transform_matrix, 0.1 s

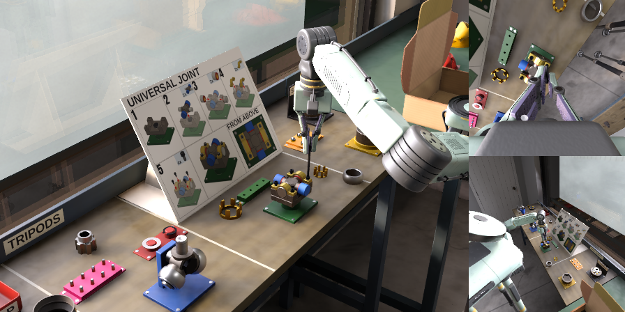R 589 33 168, 0 0 -100, -100 -7 0, 4. Base. Camera 497 1368 876, 17 -86 -49, -98 -20 0
matrix: 0.070 -0.998 0.001 0.589 -0.998 -0.070 -0.002 0.033 0.002 -0.001 -1.000 0.168; gripper: 0.004
base: 0.000 0.000 0.000

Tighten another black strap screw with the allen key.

matrix: -0.407 -0.914 0.001 0.586 -0.914 0.407 0.006 0.033 -0.006 0.002 -1.000 0.168; gripper: 0.000
